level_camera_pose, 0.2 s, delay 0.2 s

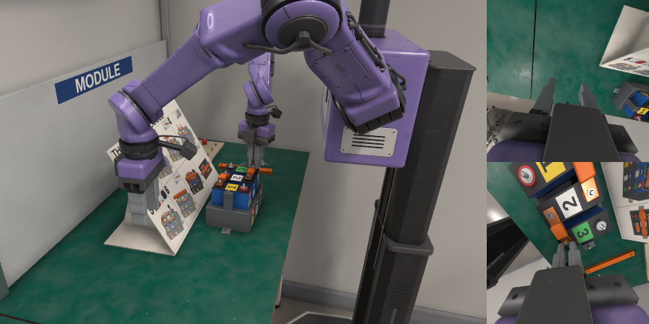R 48 499 1025, -1 100 1, -86 -1 51, 9. L -176 422 640, 0 100 0, 18 0 98, 46. Base. Camera 1435, 1 44 90, 100 -3 0
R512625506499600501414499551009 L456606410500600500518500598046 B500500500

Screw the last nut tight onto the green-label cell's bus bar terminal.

R513625505499600500465499594007
